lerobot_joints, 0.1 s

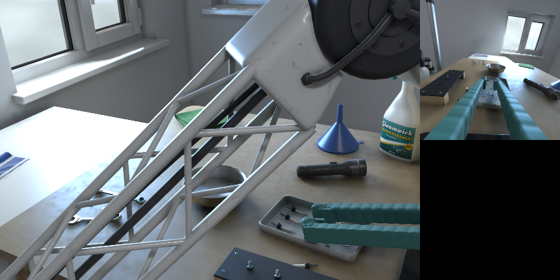R joints 5 43 93 43 105 29, 703 211 42, -63 72 -29, 75 66 0, 28. Torso joints 154. Camera 335 -423 569, 22 88 -43, 96 -27 -6
{"j1.pos": 5.3, "j2.pos": 43.5, "j3.pos": 93.5, "j4.pos": 42.8, "j5.pos": 105.1, "j6.pos": 29.3, "grip.pos": 15, "t1.pos": 153.8}

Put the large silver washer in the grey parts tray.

{"j1.pos": 5.3, "j2.pos": 43.3, "j3.pos": 93.4, "j4.pos": 42.9, "j5.pos": 105.2, "j6.pos": 29.5, "grip.pos": 15, "t1.pos": 154.0}
